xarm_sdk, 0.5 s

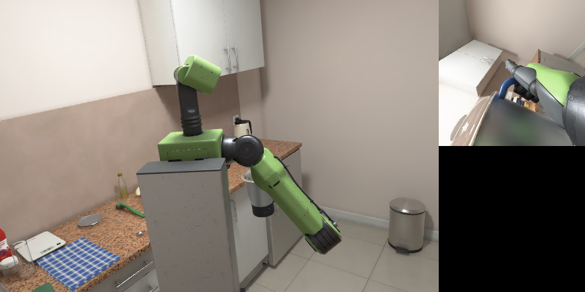R 440 -204 1148, 41 86 29, 90 -43 -3, 0, tips 65 95 79, 22 40 62, 5 41 57, -12 44 54. Base. Camera -912 -273 1703, 94 19 -29, 16 -98 -11
arm.set_servo_cartesian([440.1, -203.8, 1148.2, -5.3, -72.9, -110.2])
arm.set_gripper_position(0)
arm.move_thumb(65.4, 95.3, 78.7)
arm.move_index(22.2, 39.6, 62.2)
arm.move_middle(4.6, 40.9, 56.6)
arm.move_ring(-12.3, 44.0, 53.6)
base.move(0.0, 0.0, 0.0)

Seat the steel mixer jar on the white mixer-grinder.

arm.set_servo_cartesian([440.1, -202.9, 1149.3, -7.8, -72.9, -107.8])
arm.move_thumb(64.6, 95.9, 79.6)
arm.move_index(23.2, 42.7, 56.4)
arm.move_middle(4.8, 44.6, 53.6)
arm.move_ring(-12.3, 46.3, 50.1)
base.move(0.0, 0.0, -16.6)
